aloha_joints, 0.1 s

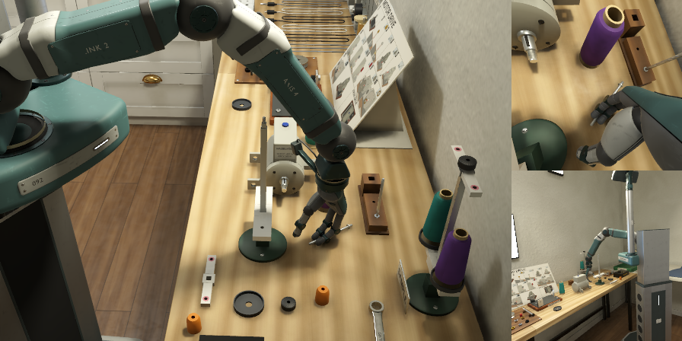R joints -44 68 77 35 -19, 434 371 32, -27 -54 -80, 36 71 -60, 50, tips 15 14 124, 23 79 126, 6 79 125. Torso joints 762. Base. Camera 845 -401 848, -46 65 -60, 81 58 0
[-0.776, 1.192, 1.336, 0.613, -0.329, 0.52, 0.015, 0.014, 0.124, 0.023, 0.079, 0.126, 0.006, 0.079, 0.125, 0.762, 0.000, 0.000, 0.000]

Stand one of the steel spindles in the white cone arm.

[-0.760, 1.200, 1.317, 0.624, -0.468, 0.52, 0.015, 0.014, 0.124, 0.024, 0.079, 0.125, 0.007, 0.080, 0.125, 0.762, 0.000, 0.000, 0.000]
